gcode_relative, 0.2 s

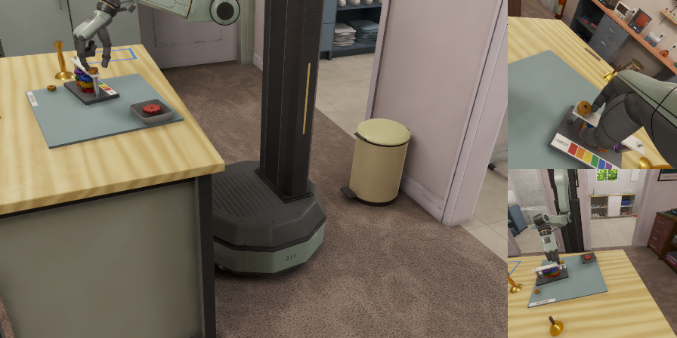R 568 -73 866, -1 7 -100, 98 19 1, 20, tips 20 30 148, 19 86 150, 8 52 89, -13 48 80. Base. Camera 822 1520 1418, -40 -75 -52, -89 45 2

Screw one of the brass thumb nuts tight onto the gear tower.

G91 G1 X13.9 Y6.6 Z0.2 A0.0 B0.0 C0.0 S16.4
M100 (index) 0.4 -2.6 -0.6
